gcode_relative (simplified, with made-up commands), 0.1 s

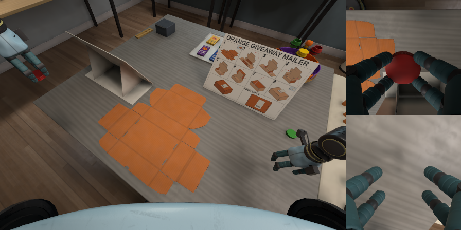R 263 -416 102, -1 -1 -100, -17 -99 1, 52, tips 19 -34 131, 19 34 131, -19 34 131, -19 -34 131. L 500 450 333, -1 0 -100, 58 82 0, 25, tips 20 20 130, 19 -22 130, -19 -21 130, -19 20 130. Base. Head 0 57. Camera 128 5 659, 54 0 -84, 0 -100 0

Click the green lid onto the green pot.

T1 G91 G1 X-0.4 Y-0.3 Z0.0 A0.0 B0.0 C0.0 S52.2
T2 G91 G1 X-0.5 Y-0.4 Z0.4 A0.0 B0.0 C0.0 S10.4
T2 M100 (ring) 1.0 0.0 0.0
M100 (base) 0.7 -0.5 0.4
